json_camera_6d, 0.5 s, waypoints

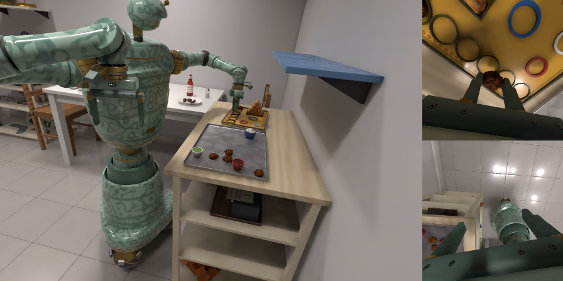R -258 -54 606, -9 89 44, -99 -3 -12, 110. L 146 -197 1322, -9 89 44, 19 45 -87, 38. Base. Camera 460, 8 -89 -44
{"right": {"position": [-0.258, -0.054, 0.606], "rotation": [0.096, 0.448, -0.889, -0.992, -0.033, -0.124], "gripper": 0.110}, "left": {"position": [0.146, -0.197, 1.322], "rotation": [0.978, -0.005, 0.208, 0.188, 0.448, -0.874], "gripper": 0.038}, "base": [0.000, 0.000, 0.000]}

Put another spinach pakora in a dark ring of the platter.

{"right": {"position": [-0.258, -0.054, 0.606], "rotation": [0.096, 0.448, -0.889, -0.992, -0.034, -0.125], "gripper": 0.110}, "left": {"position": [0.182, -0.236, 1.425], "rotation": [0.898, -0.122, 0.423, 0.432, 0.436, -0.790], "gripper": 0.036}, "base": [0.000, 0.000, 0.000]}
